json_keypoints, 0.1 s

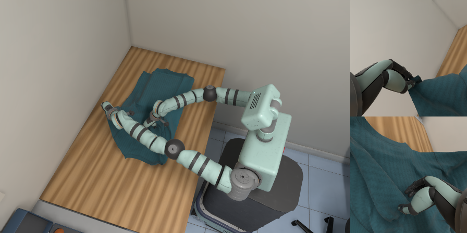R 636 29 824, -7 -21 -98, 71 67 -20, 30, tips 13 18 105, 18 60 106, 3 61 105. L 843 126 999, 44 -17 -88, -83 31 -47, 0, tips 14 -37 102, 17 -48 105, 3 -45 104. Base. Camera 239 652 2061, 21 -52 -83, -90 -44 5
{"right": {"points": [644.8, 53.9, 941.0, 618.3, 12.4, 828.8, 653.7, 45.9, 819.1], "thumb": [12.9, 18.3, 104.8], "index": [17.8, 60.4, 105.7], "middle": [3.4, 60.9, 105.5]}, "left": {"points": [790.5, 145.4, 1105.5, 834.6, 128.6, 994.8, 851.2, 122.5, 1004.1], "thumb": [14.0, -37.3, 102.1], "index": [17.3, -48.2, 105.3], "middle": [3.2, -44.6, 103.6]}, "base": [0.0, 0.0, 0.000]}

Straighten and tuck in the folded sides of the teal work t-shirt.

{"right": {"points": [644.4, 54.4, 936.6, 617.8, 12.7, 824.4, 653.8, 46.7, 814.6], "thumb": [13.0, 17.6, 105.0], "index": [17.8, 60.6, 105.8], "middle": [3.5, 60.9, 105.6]}, "left": {"points": [790.5, 145.5, 1105.5, 834.7, 128.8, 994.8, 851.3, 122.6, 1004.1], "thumb": [15.0, -49.6, 96.7], "index": [16.7, -35.3, 100.1], "middle": [3.7, -42.1, 102.4]}}
